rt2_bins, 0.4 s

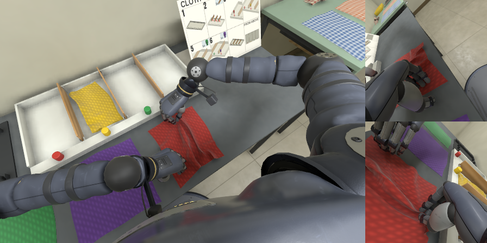R 431 -117 9, 0 2 -100, -19 98 2, 0, tips 15 33 123, 20 48 125, 4 45 124, -13 47 122, -27 49 109. L 242 -43 18, 0 2 -100, -19 98 2, 29, tips 15 -25 124, 21 -69 125, 4 -68 125, -13 -69 122, -28 -71 109. Base. Head -22 60. Camera 112 -25 579, 46 -19 -87, -37 -93 0

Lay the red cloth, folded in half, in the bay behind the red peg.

0 128 128 128 128 128 128 255 128 128 128 128 128 128 128 128 128 128 128 128 128 128 128 135 103 142 124 128 128 178 128 128 128 128 129 128 128 128 128 128 128 128 128 128 128 128 128 128 128 128
